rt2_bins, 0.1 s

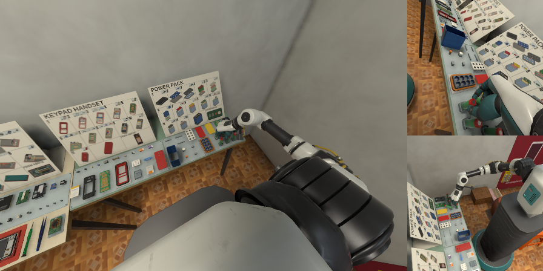R 384 -338 870, -1 0 -100, 77 64 -1, 6, tips 15 33 125, 15 63 126, 7 44 74, -10 40 65, -22 39 59. Base. Head -29 54. Camera 57 -40 1506, 50 -28 -82, -48 -88 0

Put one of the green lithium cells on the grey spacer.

0 128 128 128 128 128 128 255 128 130 127 129 125 127 128 128 126 128 128 126 128 128 127 128 128 128 128 128
